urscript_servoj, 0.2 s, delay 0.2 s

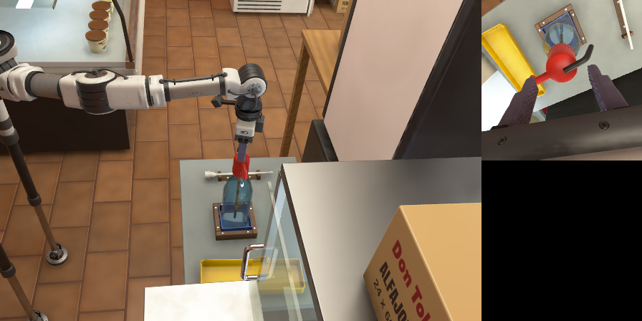R joints 33 105 -99 41 107 -96 17, 910 -141 341, 0 0 -100, 15 99 0, 64. Torso joints 672. Camera 810 -1041 1196, 8 70 -71, 100 -2 8
servoj([0.5727, 1.8338, -1.7303, 0.7238, 1.8673, -1.6677, 0.2964])
rq_move(107)
set_torso([0.672])

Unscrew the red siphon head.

servoj([0.5832, 1.8377, -1.8136, 0.7677, 1.9263, -1.6042, 1.2503])
